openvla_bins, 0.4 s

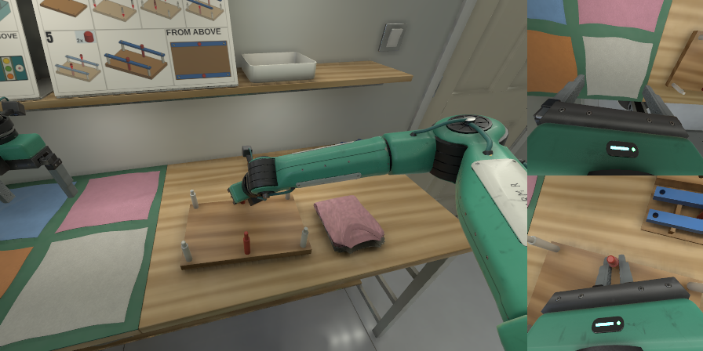R -67 62 696, -33 29 90, 85 -33 42, 15. L -455 36 455, 0 79 62, 99 -8 10, 110. Base. Head -7 38. Camera 528, 0 -79 -61

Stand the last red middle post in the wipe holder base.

128 128 128 127 128 128 78 128 128 128 128 128 128 255 128 128 128 128 128
